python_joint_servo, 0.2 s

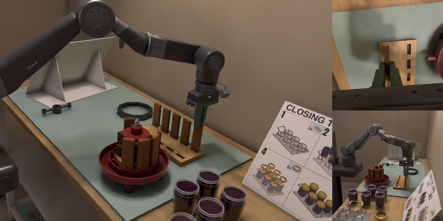R joints 21 65 34 0 81 69, 708 -315 140, 0 1 -100, -100 0 0, 9. Torso joints 520. Base. Camera -44 -929 600, 63 66 -40, 75 -66 10
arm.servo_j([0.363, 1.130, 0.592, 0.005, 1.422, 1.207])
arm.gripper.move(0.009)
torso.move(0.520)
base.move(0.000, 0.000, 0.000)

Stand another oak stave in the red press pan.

arm.servo_j([0.362, 1.103, 0.565, 0.005, 1.476, 1.207])
arm.gripper.move(0.000)
